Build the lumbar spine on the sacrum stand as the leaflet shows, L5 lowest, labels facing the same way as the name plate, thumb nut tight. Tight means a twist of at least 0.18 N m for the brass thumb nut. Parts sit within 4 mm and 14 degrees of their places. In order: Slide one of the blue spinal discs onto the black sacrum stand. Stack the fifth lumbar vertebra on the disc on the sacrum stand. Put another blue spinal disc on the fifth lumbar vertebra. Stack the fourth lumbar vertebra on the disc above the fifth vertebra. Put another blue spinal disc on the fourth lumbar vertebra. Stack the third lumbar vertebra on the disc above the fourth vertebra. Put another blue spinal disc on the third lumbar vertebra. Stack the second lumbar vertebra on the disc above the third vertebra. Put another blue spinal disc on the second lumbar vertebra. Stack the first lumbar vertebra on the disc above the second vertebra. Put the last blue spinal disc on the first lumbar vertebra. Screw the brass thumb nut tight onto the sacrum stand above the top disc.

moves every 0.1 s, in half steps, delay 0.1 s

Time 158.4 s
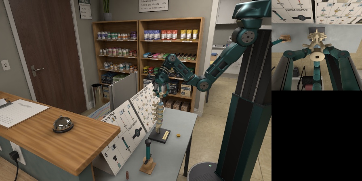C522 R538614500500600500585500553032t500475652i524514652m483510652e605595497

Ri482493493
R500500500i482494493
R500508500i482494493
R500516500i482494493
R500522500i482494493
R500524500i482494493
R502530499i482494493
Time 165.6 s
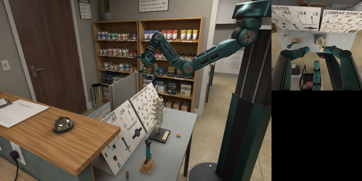C522 R518583494499600501582500557048t500468652i528516652m472516652e580571497

R551546412499494498500
R551544412499494498500
R553546411500494500500
R553544411500494500500
R553546411499494498500
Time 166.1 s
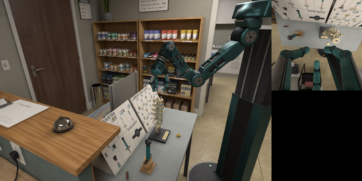C522 R532595471499600501579500561048t500468652i528516652m472516652e591585484

R552544413499494498500
R553544415500494500500
R546538426498494501500
R536530440
R524520460499498498500
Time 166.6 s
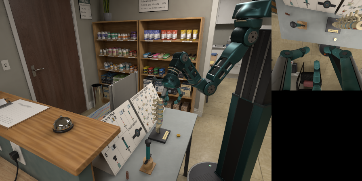C522 R543604452499600500576500565048t500468652i528516652m472516652e602592475

R515512476500498500500
R507506489
hold
hold
hold
B498500501
